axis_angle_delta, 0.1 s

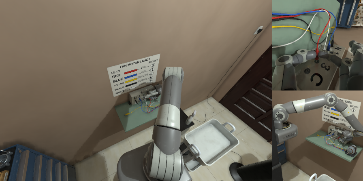R 573 -212 60, 1 81 -59, -5 59 81, 3, tips 0 -16 157, 30 99 174, 0 11 160, -30 100 173. Base. Camera 15 128 858, 64 -24 -73, -35 -94 0

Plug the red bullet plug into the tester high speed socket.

position: 0.6 0.1 0.0; gripper: 0.0; thumb: 0.0 1.1 -0.7; middle: 0.0 -1.9 -1.2
